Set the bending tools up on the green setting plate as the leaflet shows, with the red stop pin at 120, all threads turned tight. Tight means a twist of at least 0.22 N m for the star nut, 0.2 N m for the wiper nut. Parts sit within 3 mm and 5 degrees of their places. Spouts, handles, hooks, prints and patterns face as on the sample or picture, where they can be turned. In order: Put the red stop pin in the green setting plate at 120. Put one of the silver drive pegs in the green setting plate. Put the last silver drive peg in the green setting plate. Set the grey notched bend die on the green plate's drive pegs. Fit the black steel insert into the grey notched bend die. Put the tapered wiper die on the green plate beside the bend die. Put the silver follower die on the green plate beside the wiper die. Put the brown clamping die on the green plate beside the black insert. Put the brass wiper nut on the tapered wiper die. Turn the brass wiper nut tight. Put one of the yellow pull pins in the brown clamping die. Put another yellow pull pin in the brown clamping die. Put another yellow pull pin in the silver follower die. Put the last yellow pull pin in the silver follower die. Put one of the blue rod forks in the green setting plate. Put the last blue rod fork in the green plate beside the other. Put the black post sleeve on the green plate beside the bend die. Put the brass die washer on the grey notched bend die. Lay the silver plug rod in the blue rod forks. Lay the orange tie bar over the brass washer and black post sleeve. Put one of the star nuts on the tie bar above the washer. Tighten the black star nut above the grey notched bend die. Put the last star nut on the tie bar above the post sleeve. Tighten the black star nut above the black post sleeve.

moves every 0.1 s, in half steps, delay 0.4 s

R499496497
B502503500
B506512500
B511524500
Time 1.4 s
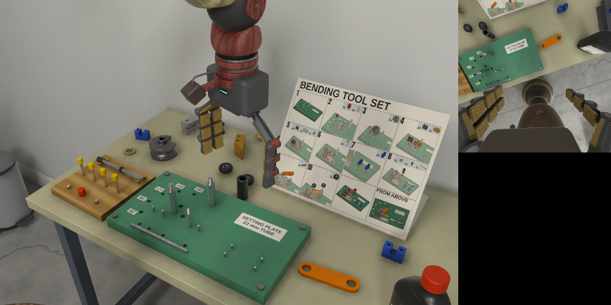C534 R504605395500600500564500423132e437486332

R497500505 B517535500
B522544500
B525552500
B527557500
B528558500
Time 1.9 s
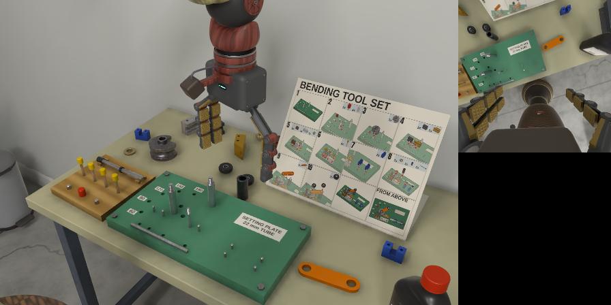C534 R502605401500600500564500423132e436486338

B528557501
B526554501
B523549500
B519540500
B514530500
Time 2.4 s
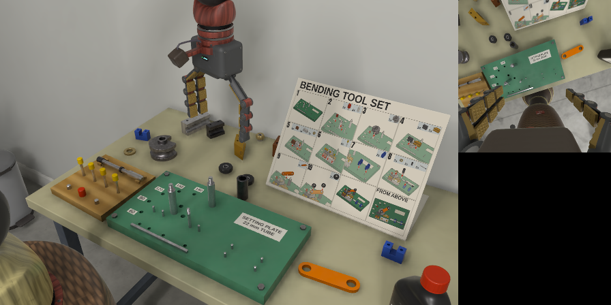C534 R494605433500600500564500423132e428486367

B509518500
hold
hold
hold
hold
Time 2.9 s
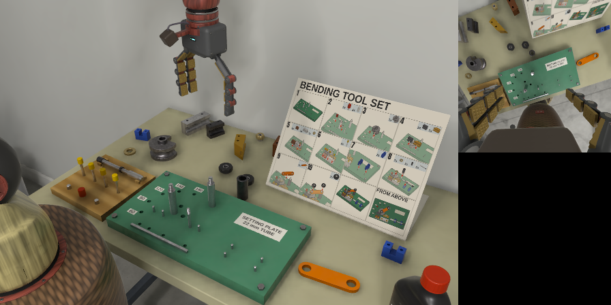C534 R488605457500600499564499423132e421486392

hold
R499492502
R500486496
R499486493
R496490496500500500460
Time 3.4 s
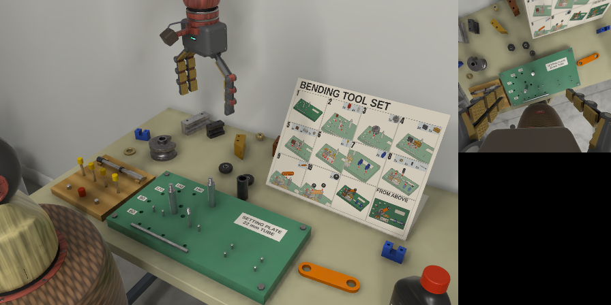C534 R488605457500600500564500423132e421486394

R481494502500500500460
R463498506500500500460
R439510510
R419522511502500501460
R406536513502502501460
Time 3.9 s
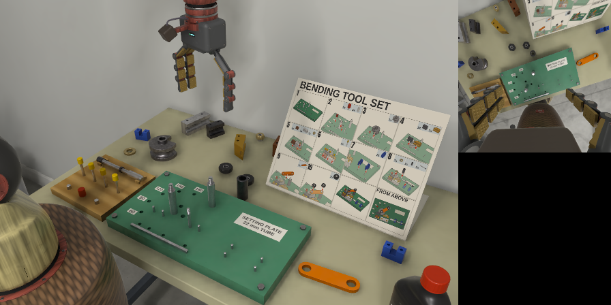C534 R487603457500600500564499423132e420486393

R403546514500502500460
R403554516499500502460
R403556516501500503460
R401556515502500501460
R399554514502500501460
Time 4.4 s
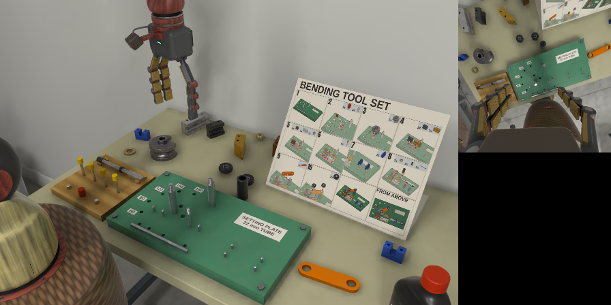C534 R468610461501600500563499423100e414485391

R399556514501500503463
R401556515
R403556516
R402556518
R399556514504502502500
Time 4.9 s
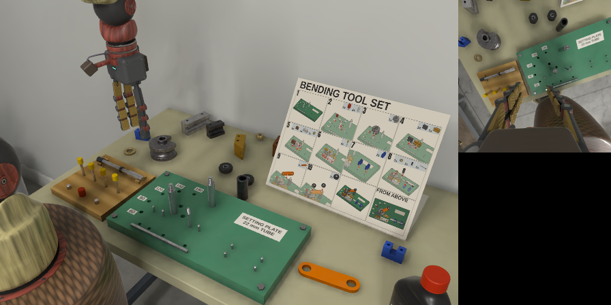C534 R439627466502600499563498423050e410487396

R401556515
R406556513
R418556513
R439556510
R461554507
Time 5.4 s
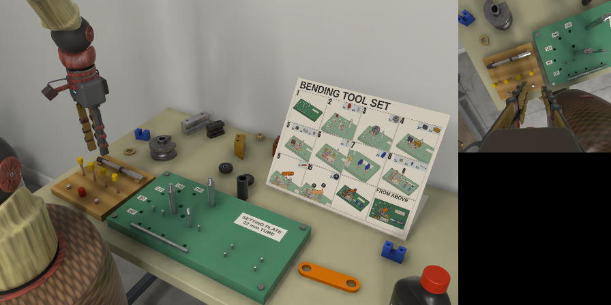C534 R416641471502600499563498422031e407490405

R479550501
R494542499
R500530496
R502516496
R499504497
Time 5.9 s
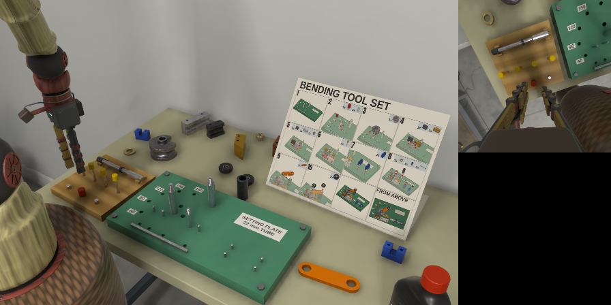C534 R399656475501600500563499422031e401497419

hold
R499496497500500500500
hold
R501498498
R499504497
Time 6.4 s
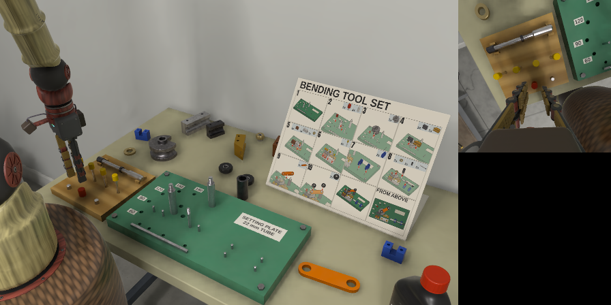C534 R399662475501600500563500422031e400501425

R498512495
R496526494
R498536495
R497542496
R500540496500500500469
R500530496
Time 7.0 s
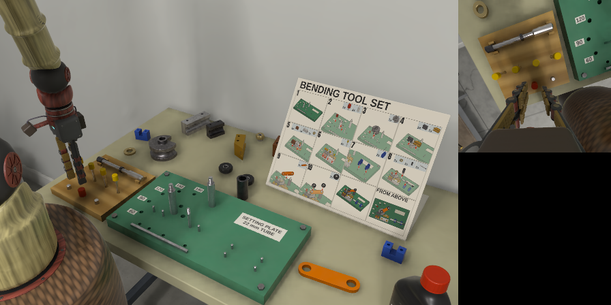C534 R399664474501600500563500422031e400502426

R500516496
R499504497
hold
hold
hold
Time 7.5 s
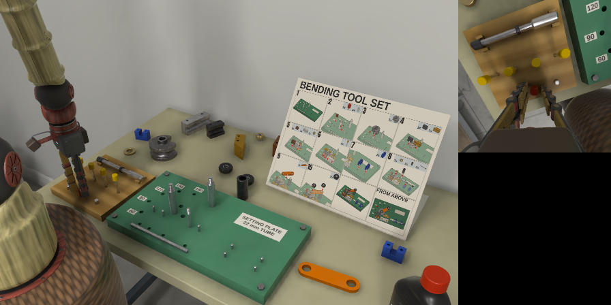C534 R398675474501600499563499422027e399509435

hold
hold
R500494496
hold
hold
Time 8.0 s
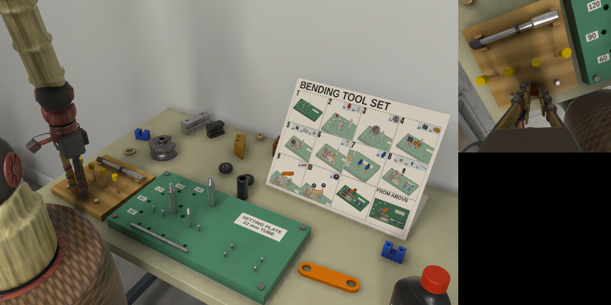C534 R398675474501600500563499422017e399509435

hold
R500488496
R500474496
R500454496
R502436496
R508422497
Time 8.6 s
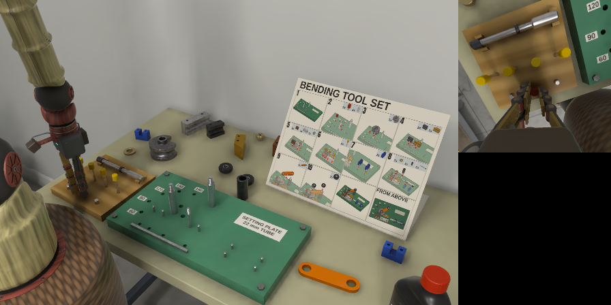C534 R398675474501600500563499422017e399509435

R519418498
R544428497
R567442496
R588466495
R597482493
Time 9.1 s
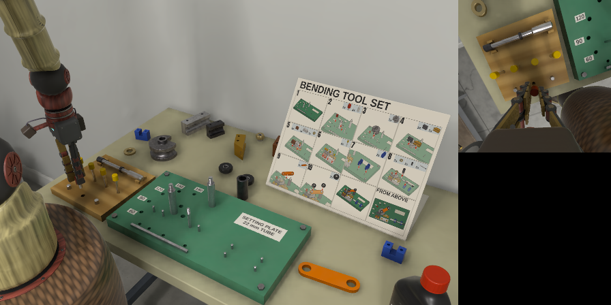C534 R399662473501600500563500422017e400501424

R603494491
R606502490
R606514490
R603524491
R596538492
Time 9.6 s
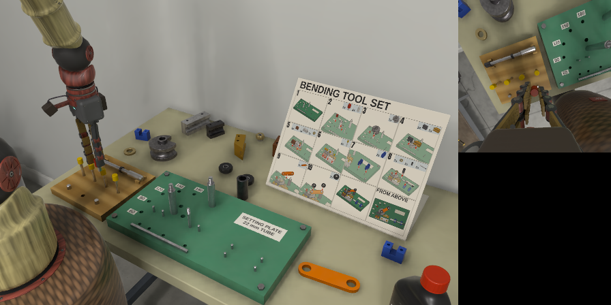C534 R420650472499600500563500422017e410495414

R585550491
R560552492501500498500
R537546494
R515532496
R504516497
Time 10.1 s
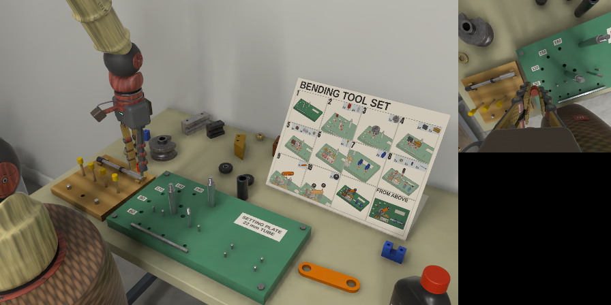C534 R444655471499600500562500422017e421499418

R499506497
hold
hold
hold
R500502500
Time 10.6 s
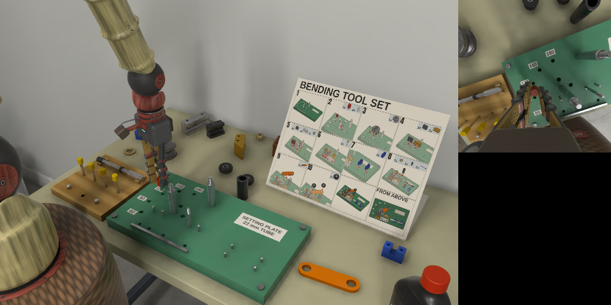C534 R453665470500600500562500422017e429505425

R499506502
R499510502
R500510500
R501508498
R501506498
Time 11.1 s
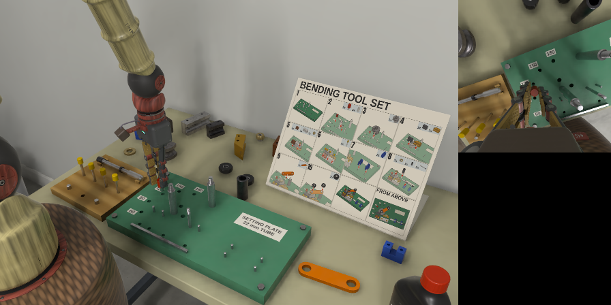C534 R453666470500600500562500422017e429505426

R499506497
R499506497
R500508496
R500510496
R500508496
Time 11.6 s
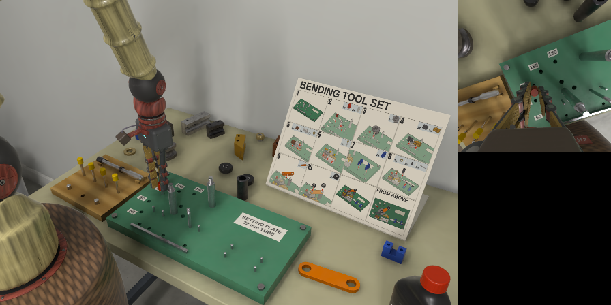C534 R453670471500600500562500422017e430508429

R500506496
R498504495
R498502495
hold
hold
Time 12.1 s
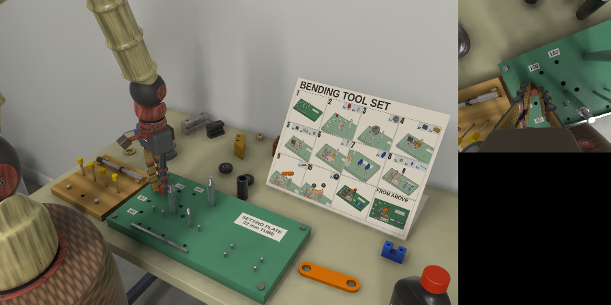C534 R454672471500600500562500422017e431509430

R500498496500500500511
hold
hold
hold
hold
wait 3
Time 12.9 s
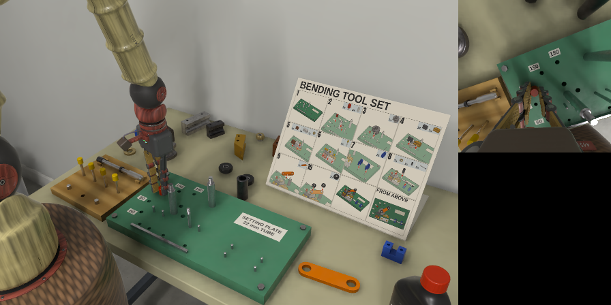C534 R453673471500600500562500422018e431510431

R500486496
R498472495500500500496
R491450496500502500500
R480434499500504500500
R455432504500508500500
R429442507500512500500
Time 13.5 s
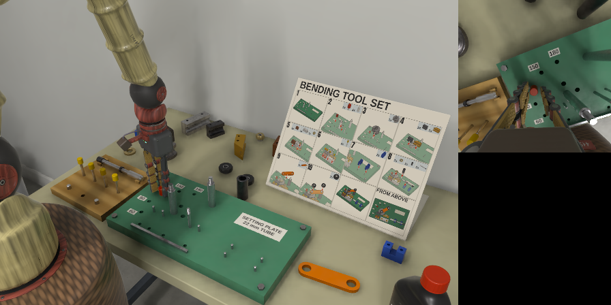C534 R453672471500600500562500422028e431508429

R409462513500516500500
R398480516499518502500
R392494515499518502500
R392498515499518502500
R390498514501520503500
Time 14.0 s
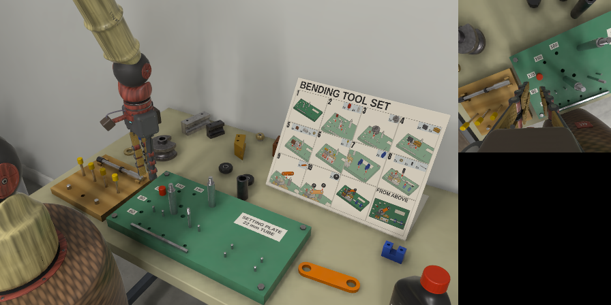C534 R444658471501600500558500418024e421500421

R390498514501520503500
R390500514501520503500
R392502515501518503500
R401514515501516503500
R413528513501516503500
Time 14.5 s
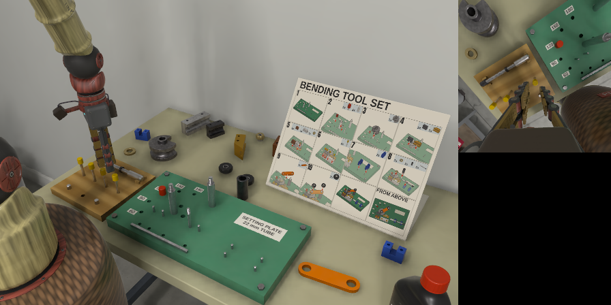C534 R416656476502600499543499410024e408499421

R438544507501512503500
R463552502501506503500
R485544499
R496528498501502503500
R499510497
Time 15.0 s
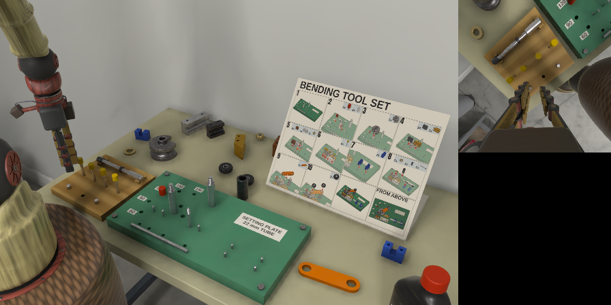C534 R388660481502600499527499404024e394503428

hold
hold
hold
R500504500
R499512502
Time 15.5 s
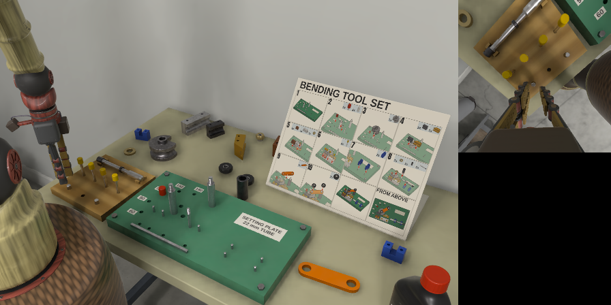C534 R385669481501600500525499403024e392507433

R500524500
R500532500500500500476
R501528498
R501518498
R499506497
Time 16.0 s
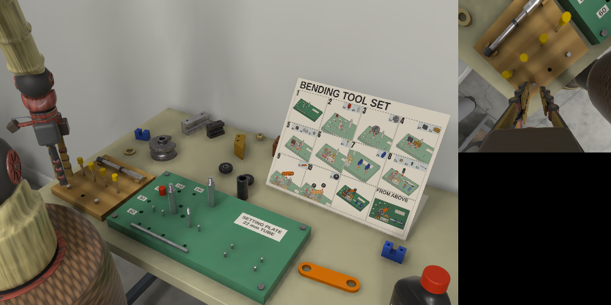C534 R385670482500600500525500403024e392508435

hold
hold
hold
hold
hold
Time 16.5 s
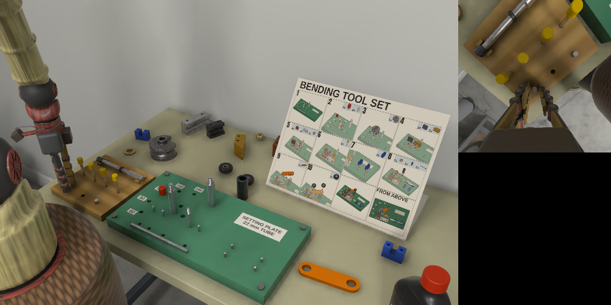C534 R385677482500600499525499403019e392513440

hold
R501490498
R501482498
R500466500
R503450499500502500500
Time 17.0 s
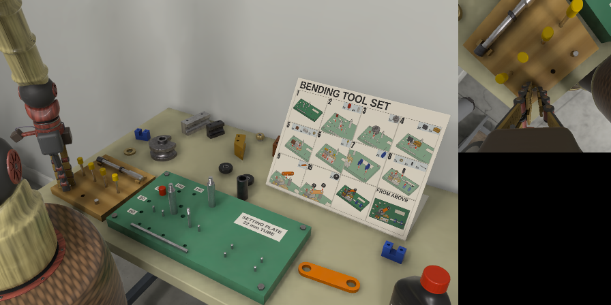C534 R385677482500600500525499403010e391513440

R517440497500512500500
R537436489500526500500
R563434482500544500500
R584434475500560500500
R600438470499570497500
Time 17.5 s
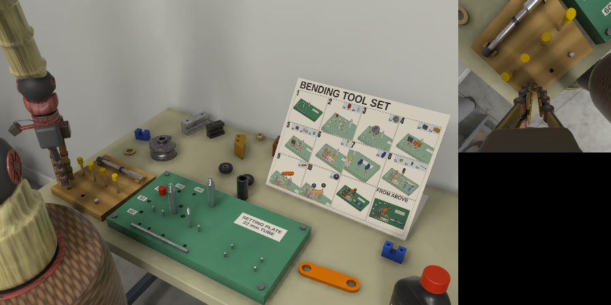C534 R385671483500600500525500403010e392509435

R606442468499576497500
R607454469499578497500
R607468469499578497500
R607484469497576496500
R607492469497576496500
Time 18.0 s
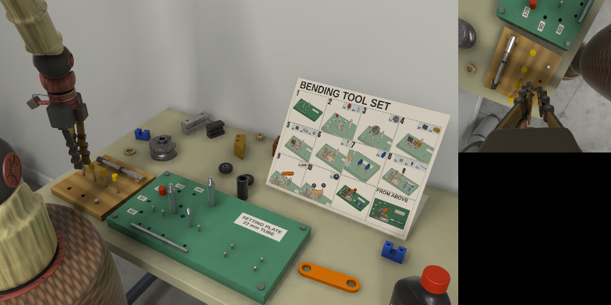C534 R403654478499600501482500402010e403498420

R607498469499578497500
R608498467499578497500
R608498467499578497500
R607500469499576497500
R597512470499568497500
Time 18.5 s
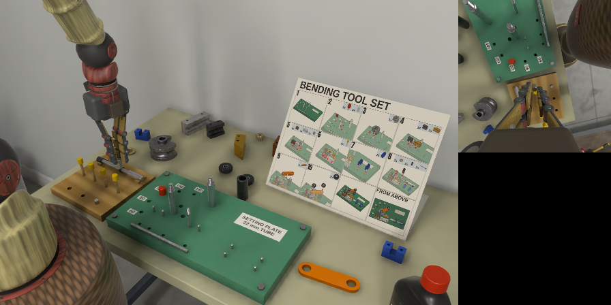C534 R434647469499600500418499443010e415494410

R584528475497560496500
R557550484497542496500
R532568489499522497500
R513576493502510496500
R502570496
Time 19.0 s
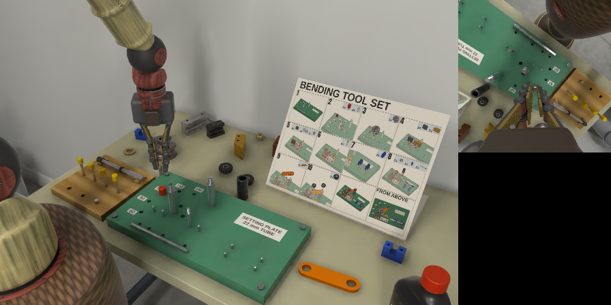C534 R459648462499600501400499500010e425496410

R497550496501500498500
R497530496
R499512497
hold
hold
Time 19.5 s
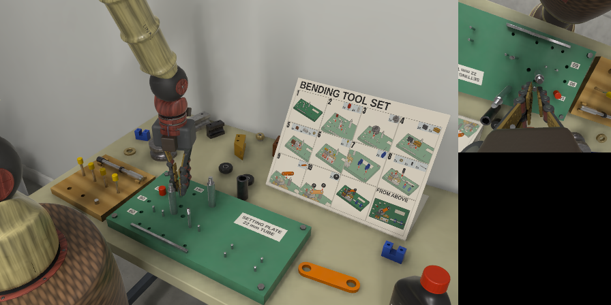C534 R467667460500600500402500522010e437506421

hold
R499498497
R499500497
R499502497
R499502497
R499504497
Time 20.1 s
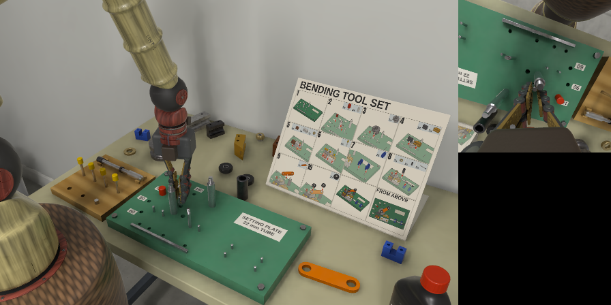C534 R467669460500600500402500522010e437508422

R499506497
R499506497
R500506496
R500508496
R499510497
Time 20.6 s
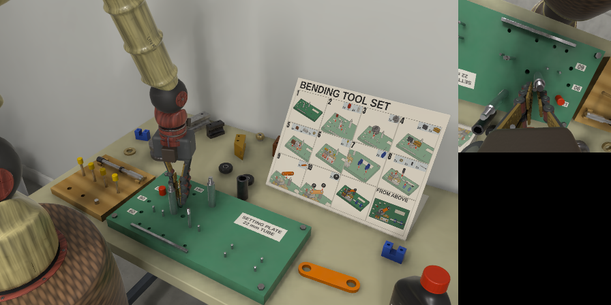C534 R467671460500600500402500521010e438508423

R499510497
R499506497
R499504497
R499502497
hold
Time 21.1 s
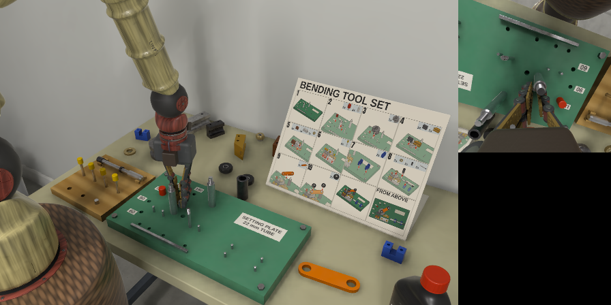C534 R467674460500600500402500521010e439510425

hold
R499498497500500500510
R499498497500500500508
hold
hold
hold
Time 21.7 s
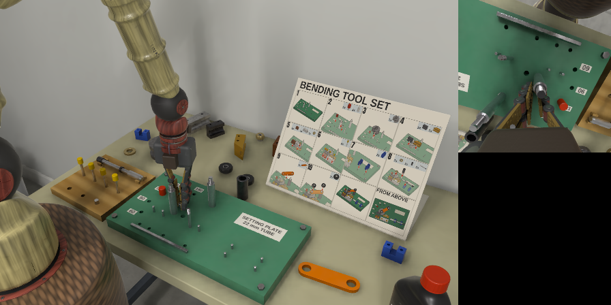C534 R467675460500600500402500521010e440511425

hold
R502500496
hold
hold
hold
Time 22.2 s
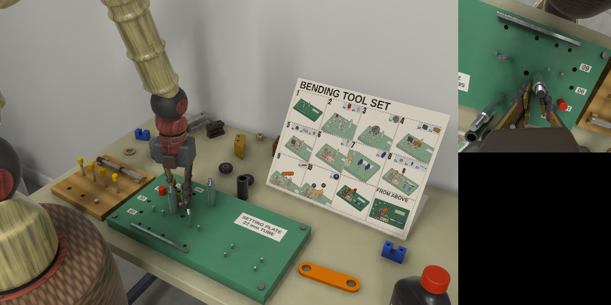C534 R467675460500600500402500521017e440511425

R499488497
R500474496
R500448496
R498426495
R499412497500498500500
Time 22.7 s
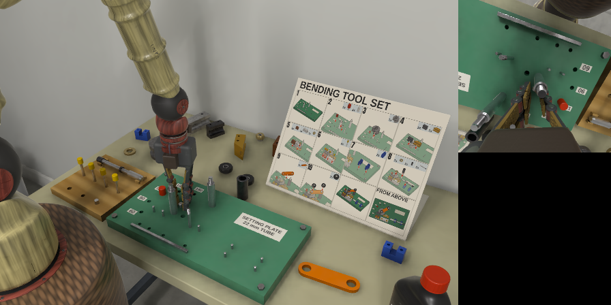C534 R467675460500600500402500521018e440511425

R495412497500492500506
R484420501500474500500
R468432502499454502500
R451454504499434502500
R441478502499420502500
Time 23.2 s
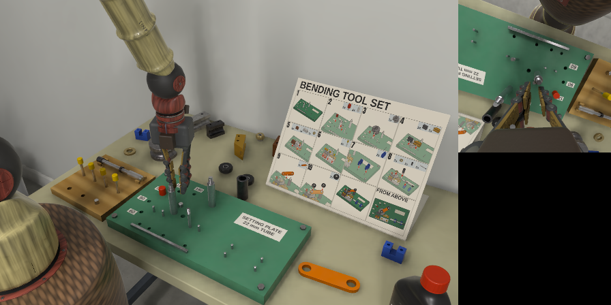C534 R467657459501600500402501519018e431500414

R436492502499414502500e475492501
R436496502499412502500e476492504
R436496502500412500500e477494502
R436498502499412502500
R436498502501412503500
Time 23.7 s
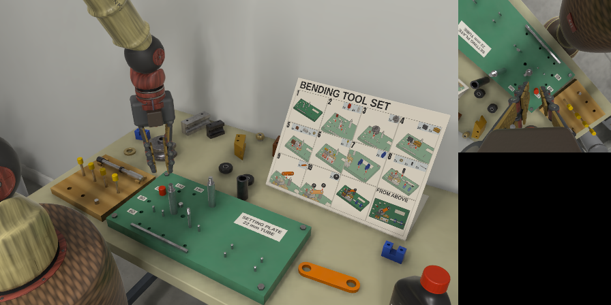C534 R454647460501600500408501460024e421494407

R436498502501412503500
R435498501501410503500
R434500503499410502500
R436510504499412502500
R436526502501412503500
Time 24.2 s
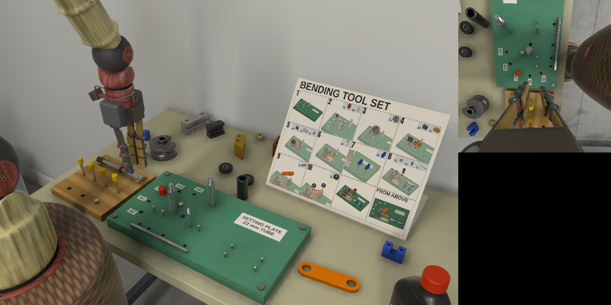C534 R439647462501600500459500409024e415493406

R436550502501412503500
R437568500501414503500
R444576501499422502500
R453570501501436503500
R469550500502458501500
